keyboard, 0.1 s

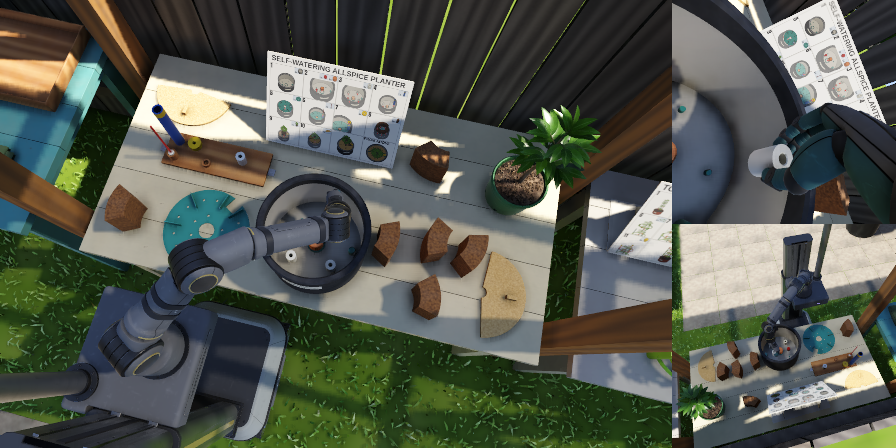R 3 1197 390, 17 98 -3, -12 5 99, 23, tips 12 21 104, 18 57 105, 3 56 105. Base. Camera 1395, 0 96 28, 100 0 0

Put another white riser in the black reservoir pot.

> f23 s1 x15
